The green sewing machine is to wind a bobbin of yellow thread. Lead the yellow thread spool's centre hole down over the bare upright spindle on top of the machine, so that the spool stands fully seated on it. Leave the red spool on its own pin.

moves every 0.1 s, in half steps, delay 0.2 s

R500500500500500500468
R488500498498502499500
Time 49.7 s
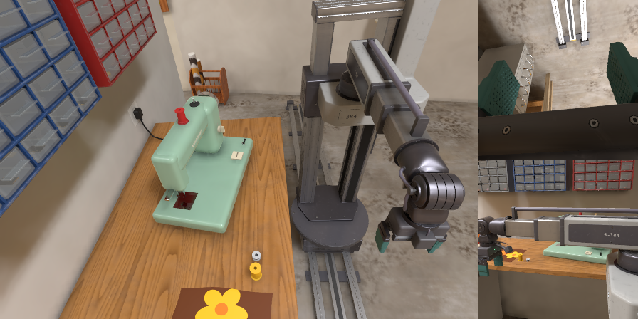C543 R578653330500600500600500493094e582604355

R469500493496504501500
R445500489493508502500
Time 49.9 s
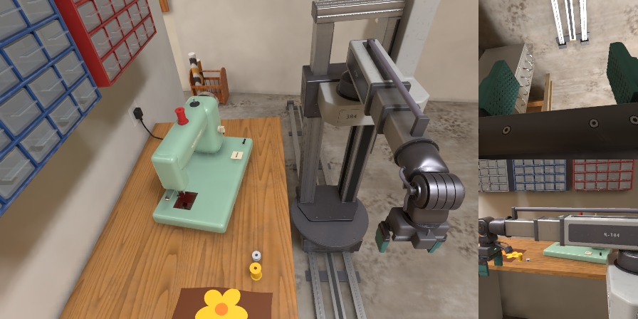C543 R578653330500600500600500493094e581604355

R422500487491514503500
R404498487488516505500
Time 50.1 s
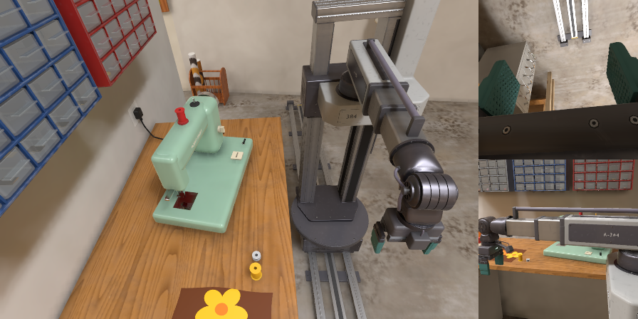C543 R573653329500600498600500491084e577604355

R395498489486516504500
R392498492486518506500
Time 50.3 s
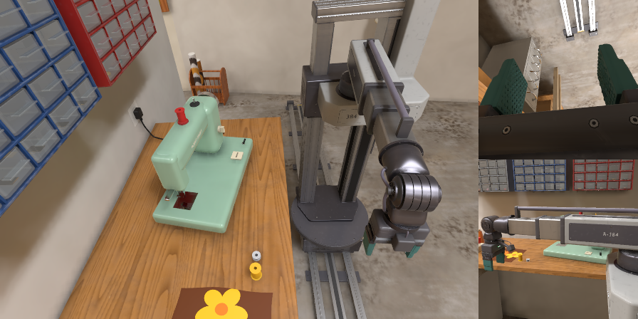C543 R561653328498600493599501484062e570604355

R390496496486518506500
R392496498486518504500
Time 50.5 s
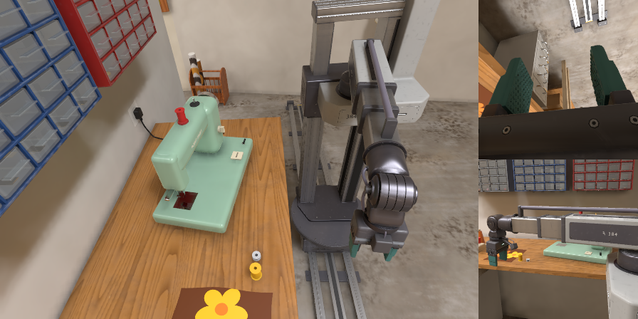C543 R552653327496599489598501479062e561604356

R388496503486518504500
R389496508486518506500
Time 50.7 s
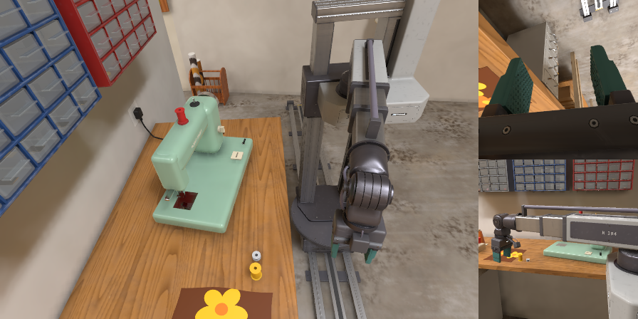C543 R538652327494598483596501471062e553604358

R390494512486518506500
R393494515486516506500
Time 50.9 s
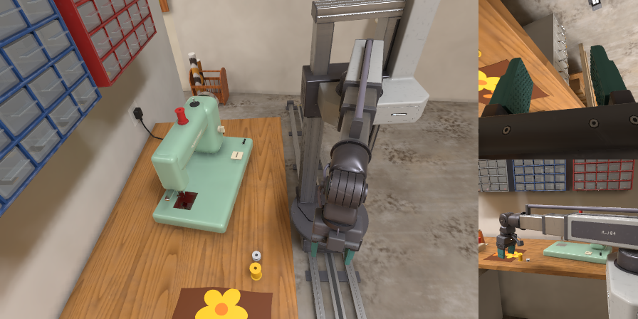C543 R530652327492598480594501467062e544604360

R394492518488516505500
R404494519488516505500
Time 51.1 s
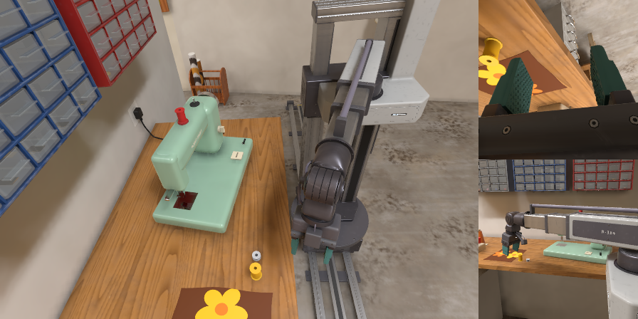C543 R519651329489596476592501461062e536604363

R419494519491514503500
R438496517493510504500
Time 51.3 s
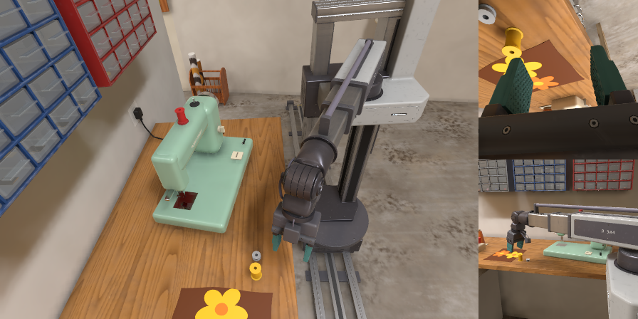C543 R509651331486595473590500456062e529604365

R454496513495508503500
R472498508495506503500
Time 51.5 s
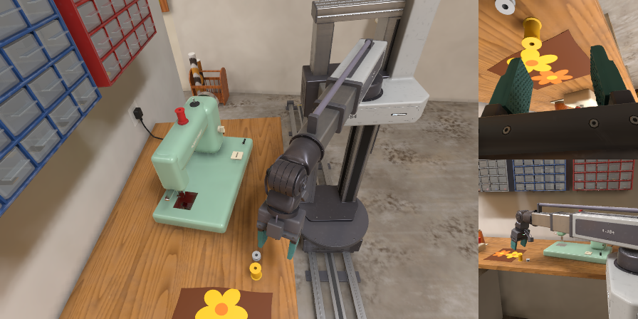C543 R501650333484594470588500452062e524604367

R489498503498502501500
hold
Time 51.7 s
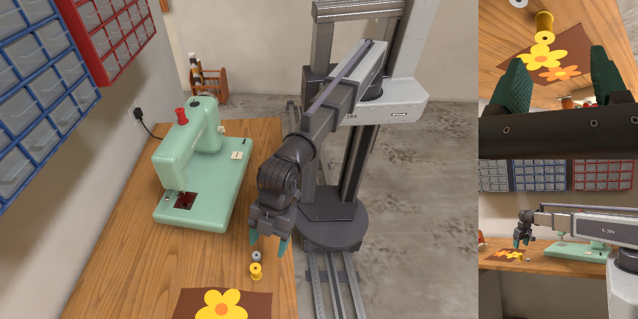C543 R499650333483594469587500451062e522604369

R500500500
hold
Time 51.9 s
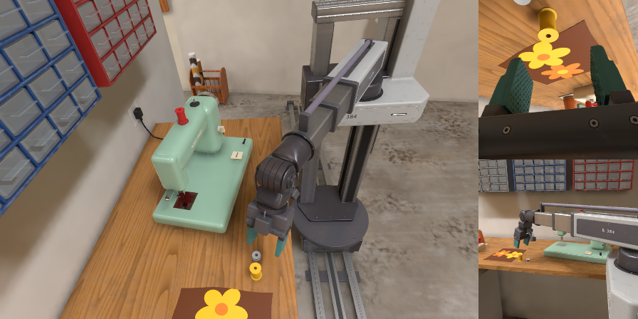C543 R499650334483594469587500451062e521604369

R500502500
R500512500e500510500
R500526500e500526500
R500542500e499538498
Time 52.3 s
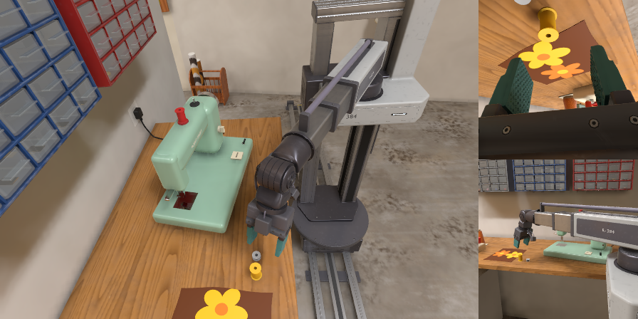C543 R499651334483594469587500451062e522605369

R500556500e499546496
R500562500e497548495
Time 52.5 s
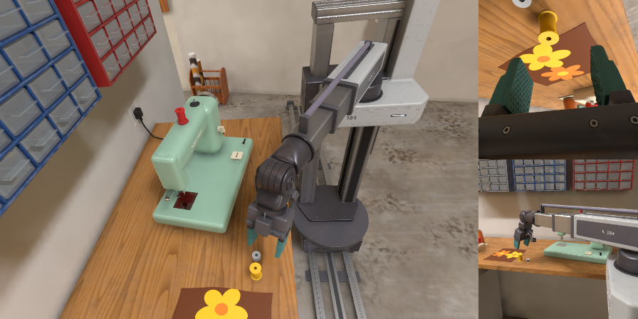C543 R499653334483594469587500451062e522609369

R500560500e499548496
R500558500e501548498
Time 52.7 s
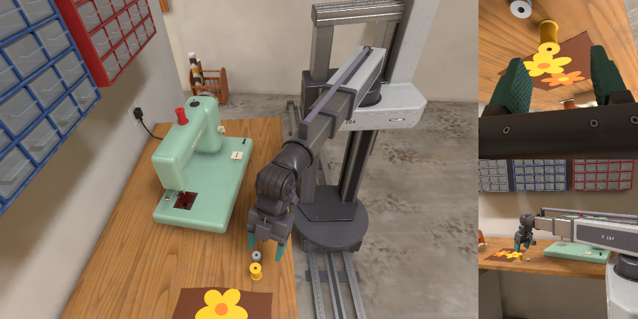C543 R499660334483594470587500451062e521614368

R500556500e500546500
R500550500e501548502
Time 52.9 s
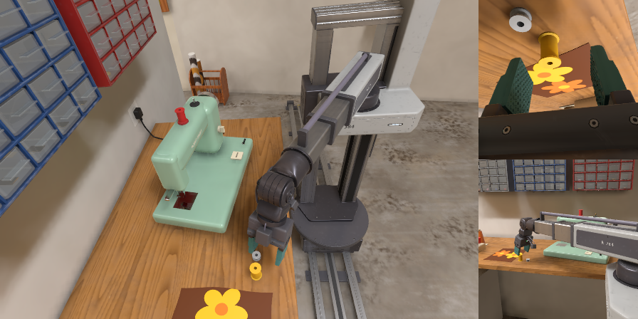C543 R499664334483594470587500451062e521619368

R500536500e503538503
hold
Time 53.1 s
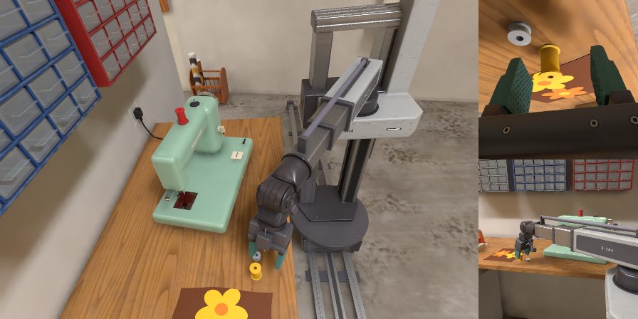C543 R499670333483594470587500451062e521624369

hold
hold
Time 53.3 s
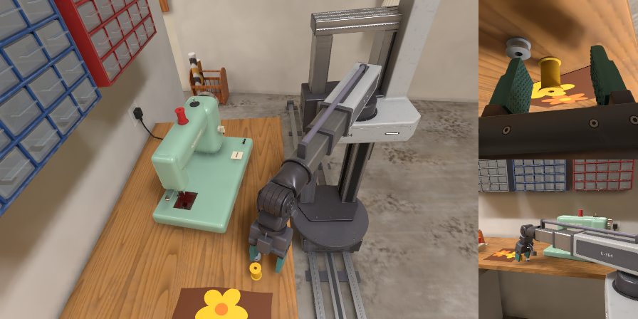C543 R499672334483594469587500451062e522626369

hold
hold
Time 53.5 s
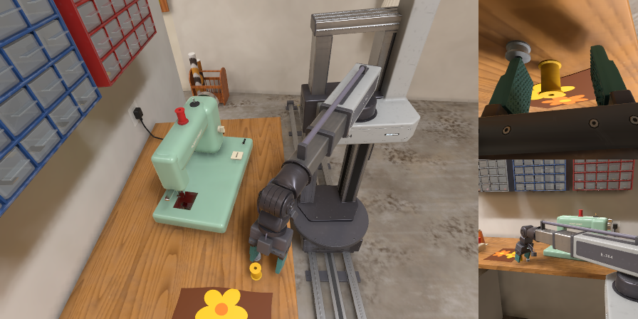C543 R499672334483594469587500451062e522626369

R490500493500504500500
R478500483500508500500
R470500476500510500500
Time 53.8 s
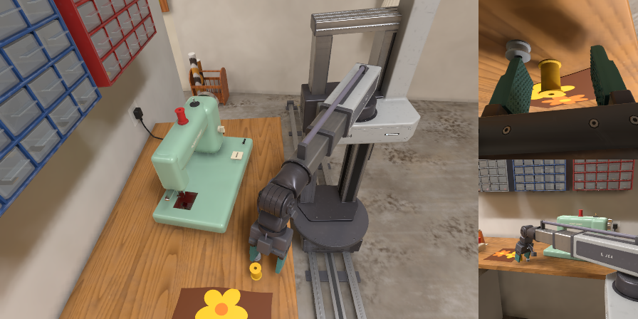C543 R499672333483594469587500451062e521626368

R468500474500510500500
R472500477500510500500
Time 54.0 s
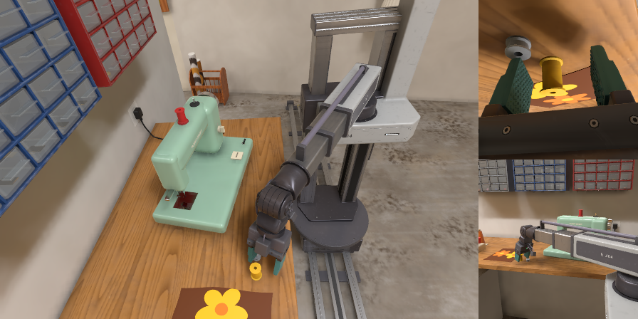C543 R495672331481594470585500447062e519626366

R480500483
R490500493500504500500
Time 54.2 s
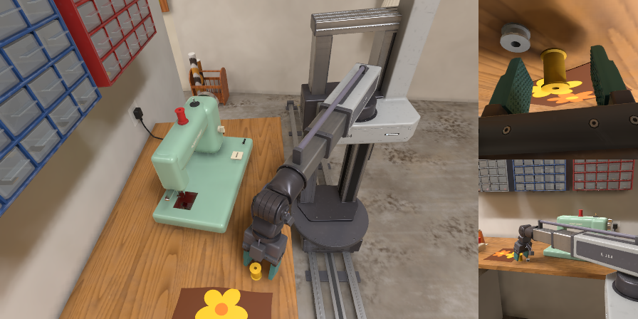C543 R492672328481594471583500444062e516626363

hold
hold
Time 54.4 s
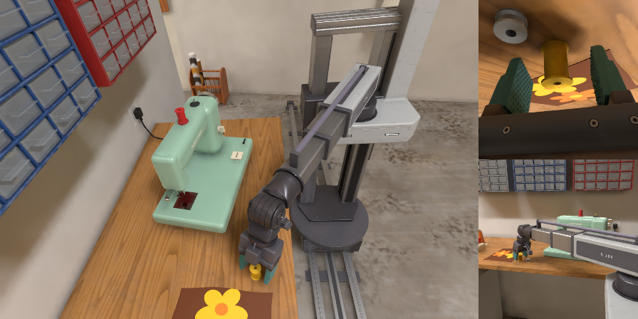C543 R491672327480594471582500443062e515626361

R500500500500500500460
R500500500500500500460
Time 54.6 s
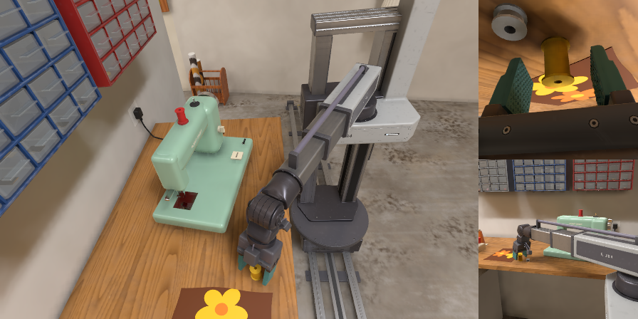C543 R491672327480594471582500443062e515626361

R500500500500500500460
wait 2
R500500500500500500460
R500500500500500500460
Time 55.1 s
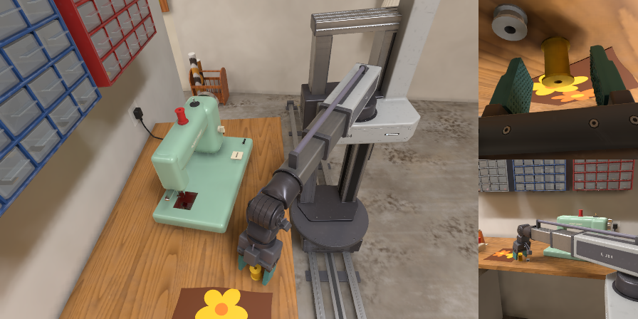C543 R491672327480594471582500443052e515626361

R500500500500500500461
hold
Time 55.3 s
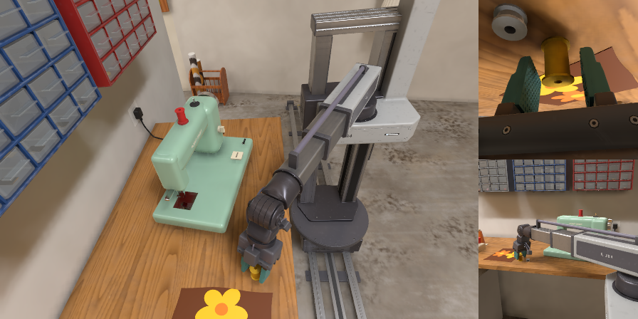C543 R491672327480594471582500443034e515626361

hold
hold
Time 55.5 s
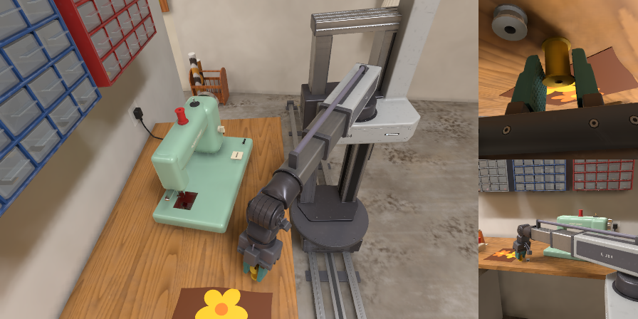C543 R491672327480594471582500443029e515626361

hold
R500498500
R500492500
R500484500e500484500
R500474500e500474500
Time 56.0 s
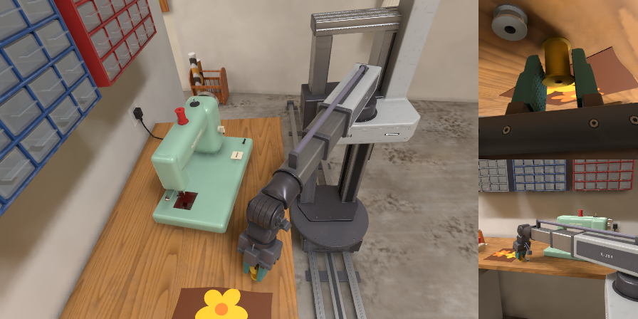C543 R491671327480594471582500443029e515626361

R500464500e500464500
R500454500e500456500
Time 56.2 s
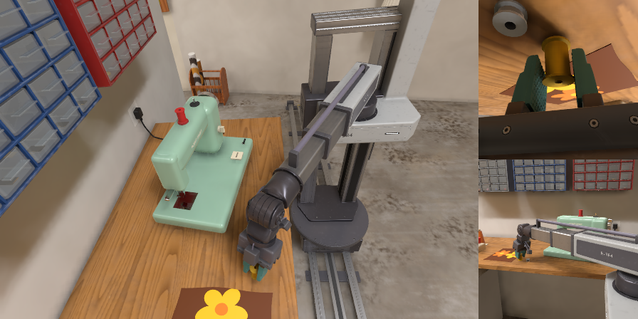C543 R491670327480594471582500443029e515623361

R500448500e501452502
R500442500e503452505
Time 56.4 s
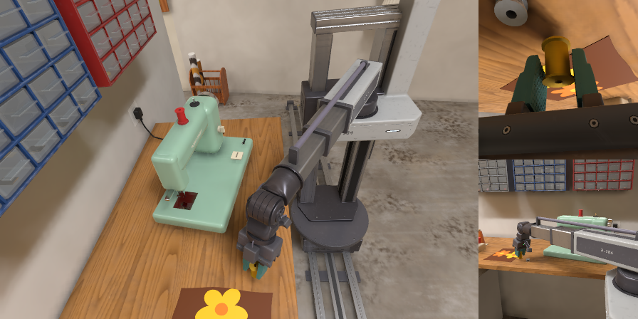C543 R491665327480594471582500443029e515619361

R500440500e503452505
R500440500e503452503
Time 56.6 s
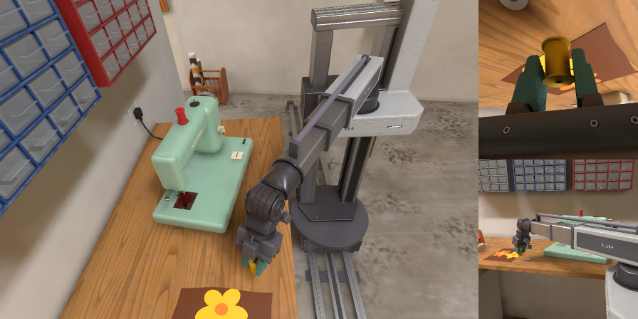C543 R491659327480593471582500443029e515614362

R500442500e502454501
R500440500e501452502
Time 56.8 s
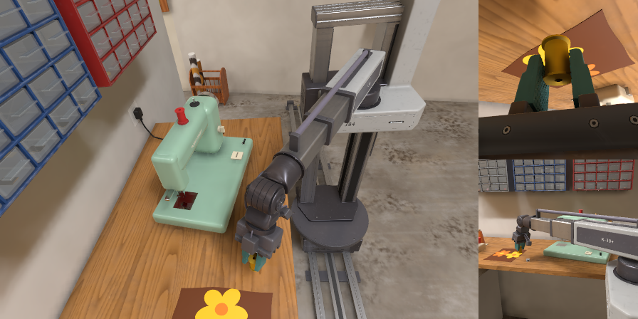C543 R491654327479593470582500443025e515609362

R500442500e500454500
R500442500e500454500
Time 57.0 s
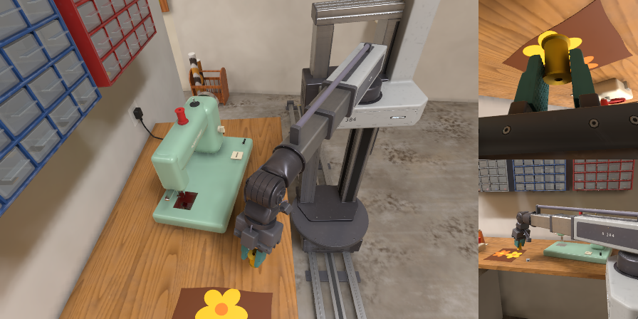C543 R491650327479593470582500443025e516604362

R498442499e500454500
R498442499e500452500
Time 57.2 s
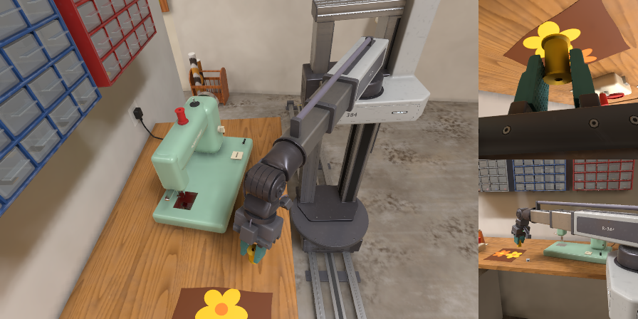C543 R491645327479593470582500443025e515599362

R500442500e502454501
R500442500e501452502
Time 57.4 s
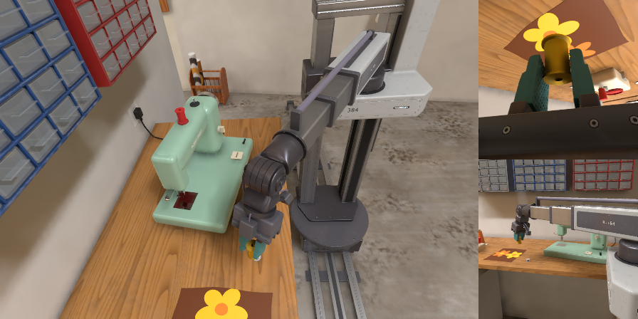C543 R490640327479593470582500443025e515594362

R500440500e501452502
R500442500e502452501
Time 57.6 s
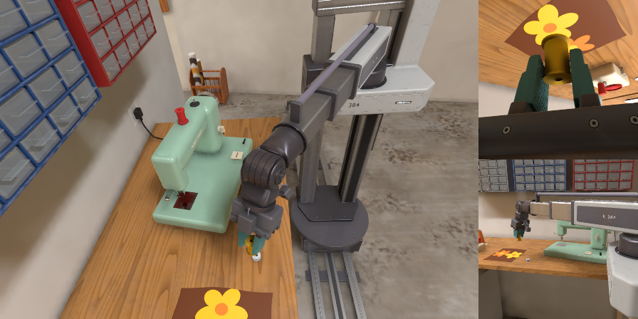C543 R491636327479593470582500443025e515589362

R500442500e502454501
R500440500e502454501
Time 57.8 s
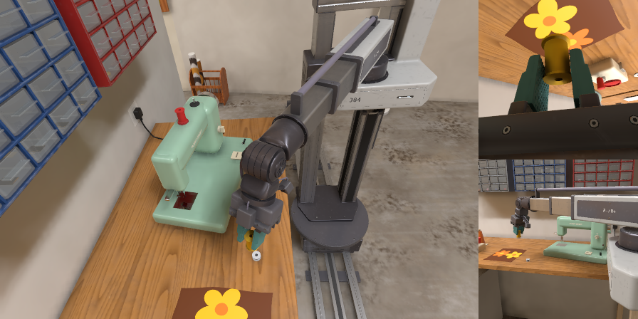C543 R490629327479593470582500443025e515584362

R500442500e502454501
R500442500e502452501
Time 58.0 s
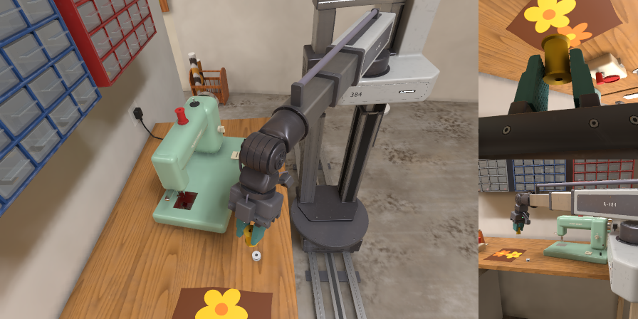C543 R491625327479593470582500443025e515579362

R500440500e502452501
R500442500e502454501
